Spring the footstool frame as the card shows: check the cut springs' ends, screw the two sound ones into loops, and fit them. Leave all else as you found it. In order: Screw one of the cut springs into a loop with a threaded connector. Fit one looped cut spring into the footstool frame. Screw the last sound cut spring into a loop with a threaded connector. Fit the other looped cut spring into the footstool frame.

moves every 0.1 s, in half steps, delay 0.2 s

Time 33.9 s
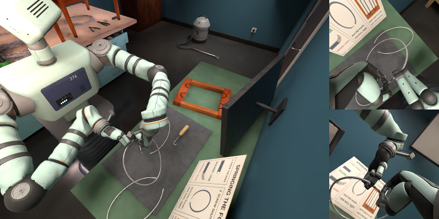C549 R466636325557576468558436450000t516532590i516542591m505538553e403618280 L469636334425555537453416528000t515468590i516458591m506462552e491604398

Re496504499
R497498503 L498496500
R497498503e496512499
Re496514501
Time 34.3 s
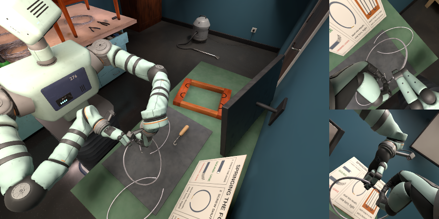C549 R467636325557576468558436450000t516532590i516542591m505538553e403618280 L470636334425555537453416528000t515468590i516458591m506462552e491604398

R499496504e498512501 L498498500
Re498508501
Rt502513492i502491495 L496498501t503487491i502509494
Rt503515490i503489493 Lt503485490i502511493
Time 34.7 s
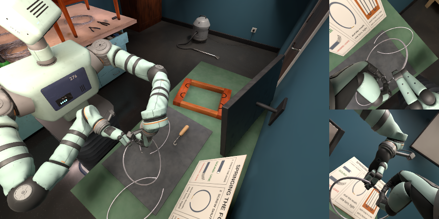C549 R466636325557576468558436450000t516532590i516542591m505538553e402622281 L470636333425555537453416528000t515468590i516458591m506462552e491604398

Rt503517488i503487491 Lt503483488i503513491
Rt504519486i504485489 Lt504481486i504515489
Rt504521484i504483487 Lt504479484i504517487
Rt505523482i505482485 Lt505477481i505519484
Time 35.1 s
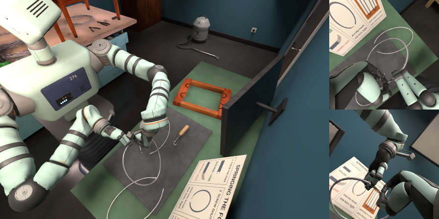C549 R466636325557576468558436450000t515532590i516542591m505538553e402623281 L469636333425555537453416528000t515468590i516458591m506462552e491604398

hold
Li505519485
hold
hold
